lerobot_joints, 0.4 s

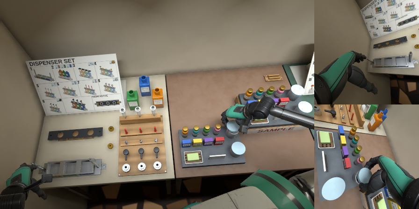R joints 61 112 -72 128 89 -46 4, 333 -405 110, -20 -5 -98, 95 25 -21, 52, tips 15 14 125, 24 80 125, 6 81 125, -10 42 56, -22 42 51. L joints 76 76 -58 106 71 -71 29, 533 357 241, 1 0 -100, -100 0 -1, 96, tips 15 12 123, 21 -106 124, 4 -106 125, -13 -107 122, -28 -104 102. Torso joints 270. Base. Camera 133 65 1056, 44 -24 -87, -55 -83 -6
{"right_j1.pos": 60.8, "right_j2.pos": 112.4, "right_j3.pos": -72.1, "right_j4.pos": 128.4, "right_j5.pos": 89.0, "right_j6.pos": -45.9, "right_j7.pos": 4.1, "right_grip.pos": 54, "right_thumb_x.pos": 15.2, "right_thumb_y.pos": 13.8, "right_thumb_z.pos": 124.7, "right_index_x.pos": 23.8, "right_index_y.pos": 79.6, "right_index_z.pos": 125.5, "right_middle_x.pos": 6.4, "right_middle_y.pos": 81.0, "right_middle_z.pos": 125.4, "right_ring_x.pos": -10.2, "right_ring_y.pos": 42.3, "right_ring_z.pos": 55.9, "right_little_x.pos": -21.8, "right_little_y.pos": 41.8, "right_little_z.pos": 50.9, "left_j1.pos": 75.8, "left_j2.pos": 76.0, "left_j3.pos": -57.8, "left_j4.pos": 105.9, "left_j5.pos": 71.3, "left_j6.pos": -70.5, "left_j7.pos": 29.3, "left_grip.pos": 100, "left_thumb_x.pos": 15.1, "left_thumb_y.pos": 12.0, "left_thumb_z.pos": 123.1, "left_index_x.pos": 21.1, "left_index_y.pos": -105.7, "left_index_z.pos": 124.2, "left_middle_x.pos": 4.0, "left_middle_y.pos": -106.2, "left_middle_z.pos": 125.3, "left_ring_x.pos": -12.5, "left_ring_y.pos": -106.9, "left_ring_z.pos": 121.5, "left_little_x.pos": -28.1, "left_little_y.pos": -104.4, "left_little_z.pos": 102.2, "t1.pos": 270.1, "forward.pos": 0.0, "left.pos": 0.0, "turn_left.pos": 0.0}

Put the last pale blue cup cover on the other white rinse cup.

{"right_j1.pos": 60.0, "right_j2.pos": 111.4, "right_j3.pos": -72.9, "right_j4.pos": 127.9, "right_j5.pos": 88.1, "right_j6.pos": -45.1, "right_j7.pos": 5.1, "right_grip.pos": 38, "right_thumb_x.pos": 15.5, "right_thumb_y.pos": 26.0, "right_thumb_z.pos": 123.6, "right_index_x.pos": 23.5, "right_index_y.pos": 73.5, "right_index_z.pos": 124.4, "right_middle_x.pos": 6.4, "right_middle_y.pos": 74.8, "right_middle_z.pos": 124.3, "right_ring_x.pos": -10.5, "right_ring_y.pos": 42.6, "right_ring_z.pos": 55.8, "right_little_x.pos": -21.4, "right_little_y.pos": 41.8, "right_little_z.pos": 50.9, "left_j1.pos": 75.8, "left_j2.pos": 76.1, "left_j3.pos": -57.8, "left_j4.pos": 105.9, "left_j5.pos": 71.3, "left_j6.pos": -70.5, "left_j7.pos": 29.3, "left_grip.pos": 100, "left_thumb_x.pos": 15.1, "left_thumb_y.pos": 12.0, "left_thumb_z.pos": 123.1, "left_index_x.pos": 21.1, "left_index_y.pos": -105.7, "left_index_z.pos": 124.2, "left_middle_x.pos": 4.0, "left_middle_y.pos": -106.2, "left_middle_z.pos": 125.3, "left_ring_x.pos": -12.5, "left_ring_y.pos": -106.9, "left_ring_z.pos": 121.5, "left_little_x.pos": -28.1, "left_little_y.pos": -104.4, "left_little_z.pos": 102.2, "t1.pos": 270.1, "forward.pos": 0.0, "left.pos": 0.0, "turn_left.pos": 0.0}
